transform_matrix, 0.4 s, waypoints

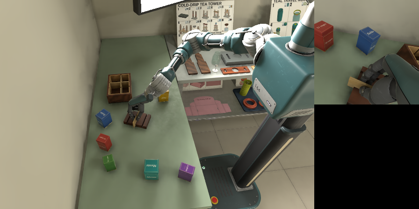R 561 -166 42, 14 31 -94, 91 -42 0, 1, tips 15 39 124, 24 55 125, 7 55 125, -10 40 64, -21 39 58. Base. Camera 544 430 787, -10 -66 -74, -99 15 0
matrix: 0.392 0.910 0.137 0.561 0.855 -0.415 0.311 -0.166 0.340 -0.005 -0.940 0.042; gripper: 0.001; thumb: 0.015 0.039 0.124; index: 0.024 0.055 0.125; middle: 0.007 0.055 0.125; ring: -0.010 0.040 0.064; little: -0.021 0.039 0.058
base: 0.000 0.000 0.000

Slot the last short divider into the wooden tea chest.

matrix: 0.400 0.906 0.140 0.563 0.854 -0.424 0.301 -0.170 0.332 -0.001 -0.943 0.074; gripper: 0.000; thumb: 0.017 0.051 0.119; index: 0.022 0.048 0.123; middle: 0.006 0.049 0.122; ring: -0.010 0.040 0.060; little: -0.020 0.040 0.055
